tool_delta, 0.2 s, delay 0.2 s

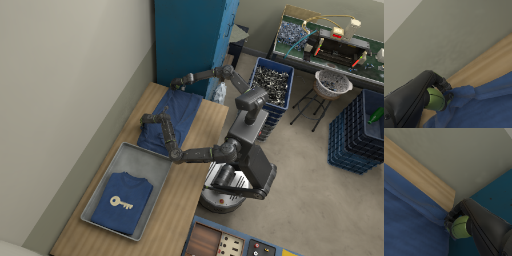R 4 1658 1417, -10 99 5, -93 -11 36, 0, tips 15 49 120, 17 60 126, 4 54 124, -13 51 122, -28 53 110. L -192 1625 1058, -26 96 8, 92 27 -30, 0, tips 19 -46 121, 23 -61 126, 4 -55 124, -13 -51 121, -28 -53 109. Base. Camera 2490, 8 84 53, 100 -9 0

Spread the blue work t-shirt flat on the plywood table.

R499496496499500500500t504520489i502478491m501495498r500501500l500500500 L500503495501500500500t500477488i497522491m500506497r500499500l500500500 B499500500
